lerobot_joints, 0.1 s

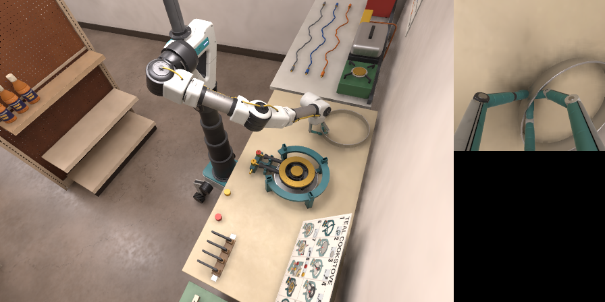R joints 64 -13 -104 45 -113 48 -155, 536 285 15, 25 24 -94, 68 65 35, 0, tips 0 -7 199, 4 3 199, -4 3 199. Torso joints 524. Base. Camera 724 -667 1222, -41 41 -82, 83 54 -14
{"j1.pos": 64.0, "j2.pos": -13.0, "j3.pos": -104.1, "j4.pos": 44.6, "j5.pos": -112.8, "j6.pos": 48.3, "j7.pos": -155.3, "grip.pos": 0, "thumb_x.pos": 0.0, "thumb_y.pos": -7.3, "thumb_z.pos": 198.6, "index_x.pos": 4.1, "index_y.pos": 3.4, "index_z.pos": 199.0, "middle_x.pos": -4.0, "middle_y.pos": 3.2, "middle_z.pos": 199.3, "t1.pos": 524.2, "forward.pos": 0.0, "left.pos": 0.0, "turn_left.pos": 0.0}

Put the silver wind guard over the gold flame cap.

{"j1.pos": 64.1, "j2.pos": -13.0, "j3.pos": -104.1, "j4.pos": 44.8, "j5.pos": -112.9, "j6.pos": 48.4, "j7.pos": -154.6, "grip.pos": 30, "thumb_x.pos": 0.0, "thumb_y.pos": 23.1, "thumb_z.pos": 184.0, "index_x.pos": -31.6, "index_y.pos": -18.6, "index_z.pos": 176.2, "middle_x.pos": 33.6, "middle_y.pos": -18.8, "middle_z.pos": 175.5, "t1.pos": 524.2, "forward.pos": 0.2, "left.pos": 0.0, "turn_left.pos": 0.0}
